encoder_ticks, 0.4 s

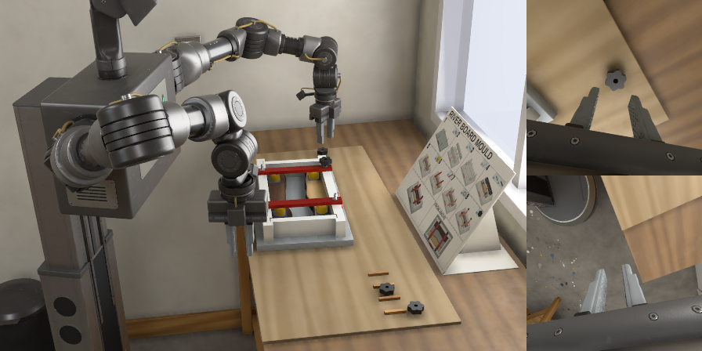R joints 130 43 -117 134 -71 21 -101, 402 -284 1136, 0 0 -100, 99 14 0, 23. L joints 94 70 -111 65 -75 8 58, 446 674 955, 0 0 -100, 47 88 0, 42. Torso joints 812. Base. Camera 715 -1441 1904, -20 87 -45, 98 20 -4
3524,2539,711,3569,1236,2285,901,23,3116,2846,784,2787,1200,2145,2704,42,812,0,0,2048

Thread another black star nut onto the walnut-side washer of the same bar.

3523,2540,710,3570,1236,2283,900,23,3038,2841,763,2776,1296,2162,2709,42,813,0,0,2048
